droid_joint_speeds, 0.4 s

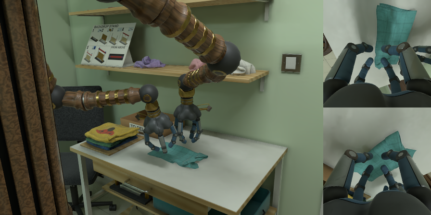R joints 20 61 -100 69 64 -71 -123, 718 -38 87, 2 0 -100, -100 0 -2, 41, tips 0 -30 179, 30 0 179, 0 30 179, -31 0 179. L joints 43 30 -99 103 14 -87 -74, 575 5 87, 30 0 -95, 67 71 21, 41, tips 0 30 179, 30 0 179, 0 -31 179, -30 0 179. Torso joints 522. Base. Camera -357 -725 617, 76 59 -28, 61 -79 -4

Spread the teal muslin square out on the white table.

[-0.24, -0.08, 0.11, -0.43, 0.13, 0.05, -0.22, 0.79, 0.000, 0.000, 0.000, 0.000, 0.000, 0.000, 0.000, 0.000, 0.000, 0.000, 0.000, 0.000, -0.37, 0.01, 0.29, -0.34, 0.11, 0.12, -0.01, 0.79, 0.000, 0.000, 0.000, 0.000, 0.000, 0.000, 0.000, 0.000, 0.000, 0.000, 0.000, 0.000, 0.000, 0.000, 0.000, 0.000]
